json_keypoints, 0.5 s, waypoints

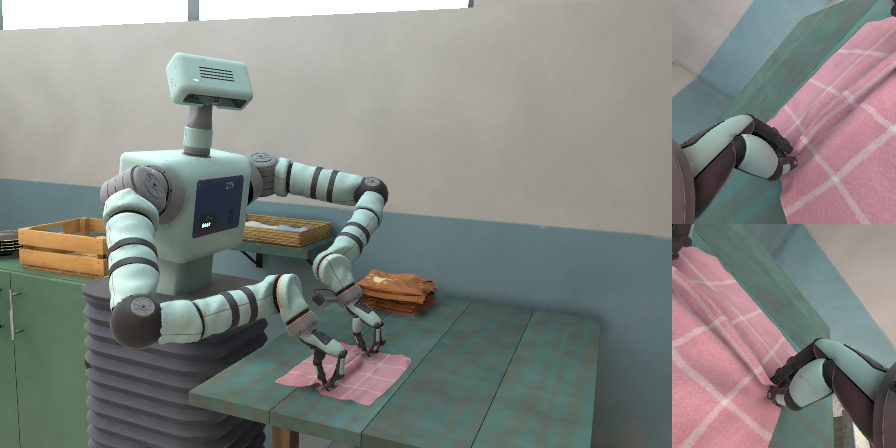R 468 -149 813, 4 0 -100, 100 2 4, 0, tips 12 26 104, 18 38 104, 3 38 105. L 463 54 812, 0 -1 -100, -100 -2 0, 0, tips 13 -35 103, 18 -47 104, 4 -47 104. Base. Camera 944 -1212 1324, -40 90 -16, 91 41 3
{"right": {"points": [462.4, -148.8, 932.8, 457.8, -149.3, 812.5, 477.8, -148.8, 813.4], "thumb": [11.9, 26.1, 104.2], "index": [18.4, 38.1, 104.0], "middle": [3.2, 37.8, 105.2]}, "left": {"points": [463.9, 54.5, 931.7, 453.4, 53.5, 811.7, 473.4, 54.0, 811.6], "thumb": [13.3, -35.3, 102.9], "index": [17.8, -47.3, 104.0], "middle": [3.8, -47.1, 104.3]}, "base": [0.0, 0.0, 0.000]}

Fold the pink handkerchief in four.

{"right": {"points": [462.8, -149.9, 939.2, 455.3, -150.1, 819.0, 475.3, -149.7, 819.4], "thumb": [13.0, 36.6, 101.3], "index": [16.9, 32.1, 101.1], "middle": [3.7, 34.5, 103.6]}, "left": {"points": [463.2, 53.0, 938.9, 453.3, 52.8, 818.9, 473.3, 53.3, 818.9], "thumb": [13.9, -39.0, 101.7], "index": [17.8, -43.3, 103.0], "middle": [3.8, -46.0, 104.3]}, "base": [0.0, 0.2, 0.000]}
